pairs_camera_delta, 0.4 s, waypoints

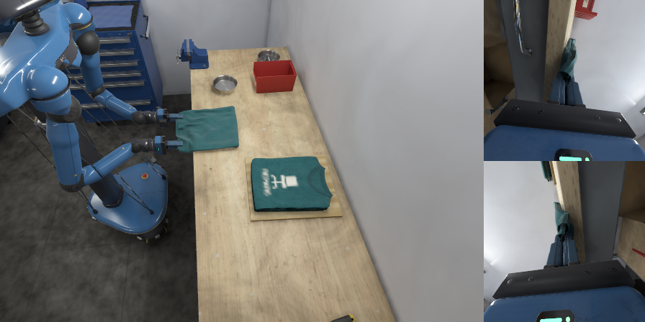R -316 -84 1401, 99 -3 16, -11 59 80, 6. L -338 -241 1513, 99 -3 15, 11 -59 -80, 8. Base. Camera 1991, 3 -58 -81

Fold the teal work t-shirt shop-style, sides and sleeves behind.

R: position x=+12 y=+0 z=+2 grip=-6 | L: position x=+11 y=-1 z=+2 rotation rx=-0.1 ry=+0.1 rz=-0.1 grip=-4 | base forward=+0 left=+0 turn_left=+0.0
